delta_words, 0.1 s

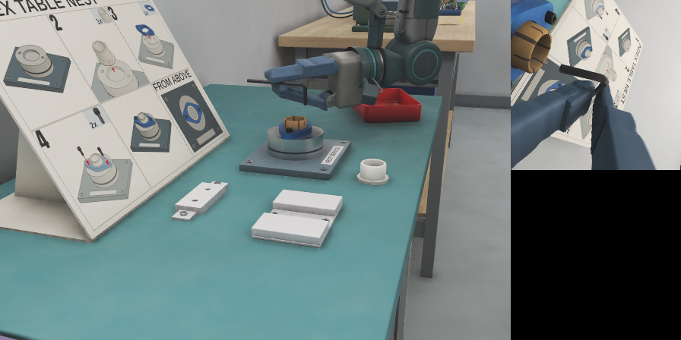R 27 172 863, -94 5 -34, 1 -99 -16, 4. Camera 297, -1 35 94, 100 2 0

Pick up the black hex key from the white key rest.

R left 1 down 9 away 28 tipnear 7 cw 5 tipleft 1 close 4
